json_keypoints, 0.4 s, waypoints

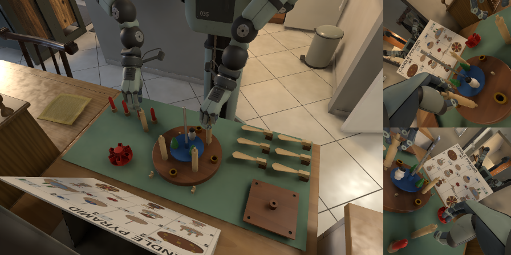R 522 -127 143, 7 2 -100, 96 26 7, 30, tips 12 18 104, 20 61 105, 5 61 105, -8 34 55. L 520 114 137, 8 3 -100, -96 26 -7, 9, tips 13 -28 104, 20 -50 105, 5 -48 106, -8 -36 47. Base. Camera 968 244 646, -61 -25 -75, -36 93 -2
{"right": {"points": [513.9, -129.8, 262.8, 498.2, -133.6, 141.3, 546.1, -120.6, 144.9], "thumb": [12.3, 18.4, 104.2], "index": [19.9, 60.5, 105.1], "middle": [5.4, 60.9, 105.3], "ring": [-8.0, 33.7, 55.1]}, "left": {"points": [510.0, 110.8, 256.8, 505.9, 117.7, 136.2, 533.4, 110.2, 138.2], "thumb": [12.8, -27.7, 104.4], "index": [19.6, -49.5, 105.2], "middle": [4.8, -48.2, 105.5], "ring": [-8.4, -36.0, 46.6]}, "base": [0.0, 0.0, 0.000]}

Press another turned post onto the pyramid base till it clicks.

{"right": {"points": [514.4, -128.1, 261.9, 499.6, -132.2, 140.4, 546.3, -118.7, 144.0], "thumb": [12.4, 18.2, 104.2], "index": [19.8, 60.6, 105.1], "middle": [5.4, 59.7, 105.6], "ring": [-8.0, 34.1, 54.7]}, "left": {"points": [511.3, 111.8, 256.2, 511.2, 117.6, 135.9, 530.5, 112.4, 137.3], "thumb": [13.8, -38.4, 101.3], "index": [18.5, -43.9, 103.4], "middle": [5.3, -42.7, 103.5], "ring": [-8.4, -36.1, 46.5]}, "base": [0.1, -0.3, 0.000]}
